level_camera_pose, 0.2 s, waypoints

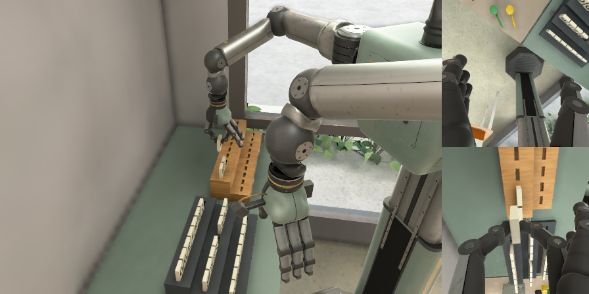R -24 762 1123, 1 100 1, 98 0 -19, 6, tips 0 -13 144, 23 84 142, 0 11 146, -23 84 142. L 99 546 456, 0 100 0, -31 0 95, 126, tips 0 76 145, 23 -74 147, 0 -74 147, -23 -74 147. Base. Camera 1796, -1 58 82, 100 2 0
R494691531501600501598500481006t500500500i500500500m500500500r500500500 L525636364500600500469500595126t500500500i500500500m500500500r500500500 B500500500

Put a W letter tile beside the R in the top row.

R498693541501600501598500481000t500514494i500497502m500479490r500497502
